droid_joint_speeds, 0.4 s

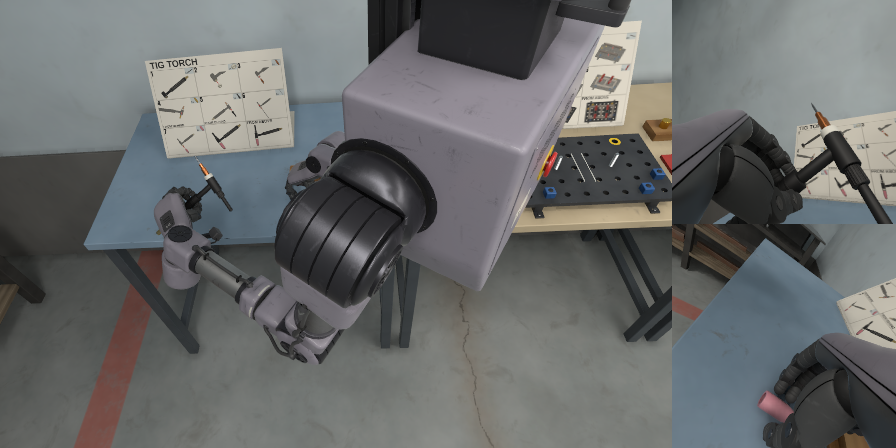R joints 2 -6 86 7 -53 -22, 487 -196 877, 0 0 -100, 95 31 0, 30, tips 15 24 125, 22 70 125, 5 69 126, -11 40 66, -27 37 60. L joints 11 -3 87 71 -41 -44, 603 61 1051, 41 -70 -58, -74 12 -66, 14, tips 16 -31 124, 22 -60 125, 5 -60 125, -12 -59 122, -30 -55 109. Torso joints 642. Base. Camera -118 420 1803, 40 -49 -78, -83 -56 -7

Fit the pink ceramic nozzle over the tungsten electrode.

[0.00, 0.00, 0.00, 0.00, 0.00, 0.00, 0.86, 0.000, 0.014, 0.000, -0.003, -0.017, 0.000, 0.000, -0.016, 0.000, 0.000, 0.000, 0.000, 0.000, 0.000, 0.000, 0.00, 0.00, 0.00, 0.00, 0.00, 0.00, 1.00, 0.000, 0.000, 0.000, 0.000, 0.000, 0.000, 0.000, 0.000, 0.000, 0.000, 0.000, 0.000, 0.000, 0.000, 0.000, 0.000, 0.000, 0.000, 0.000]
